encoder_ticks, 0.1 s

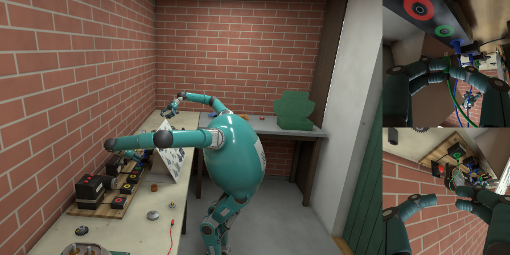R joints 99 84 -56 107 124 -51 -113, 533 -119 241, 28 75 -59, -92 38 5, 26, tips 0 -22 129, 12 21 130, -12 21 130. L joints 107 92 -101 76 -20 88 -26, 463 354 111, -19 -77 -62, 95 -30 8, 4, tips 0 13 130, 12 -7 130, -12 -10 131. Torso joints 418. Base. Camera -287 1508 752, 33 -89 -31, -93 -36 4
3171,3002,1405,3270,3463,1469,767,26,0,-22,129,12,21,130,-12,21,130,3262,3098,900,2913,1818,3055,1757,4,0,13,130,12,-7,130,-12,-10,131,418,0,0,2048

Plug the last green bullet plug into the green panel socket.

3171,3002,1406,3270,3463,1469,767,26,0,-22,129,12,21,130,-12,21,130,3242,3084,896,2899,1810,3049,1746,1,0,11,129,12,-7,130,-12,-7,129,418,0,0,2048
